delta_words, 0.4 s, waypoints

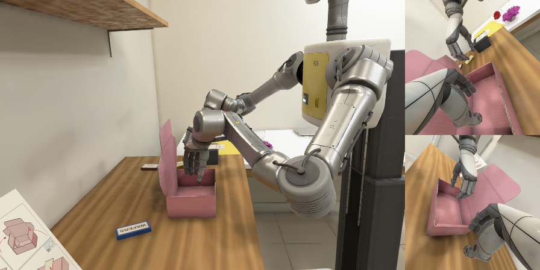R -35 354 1126, -14 99 -1, -63 -10 -77, 38, tips 14 24 134, 25 78 135, 7 78 135, -12 78 132. L -37 377 925, -13 99 -1, 32 3 -95, 50, tips 13 -18 135, 25 -85 136, 7 -83 136, -11 -84 131. Base. Camera 489, -1 25 97, 100 5 0

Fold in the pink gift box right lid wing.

R right 6 up 9 away 24 tipnear 6 cw 12 tipright 9 open 2t500500500i500502500m500501500r500501500 L right 9 away 29 tipaway 2 ccw 6 tipright 9 open 9t499506500i500493500m500493500r500493500 B500500500
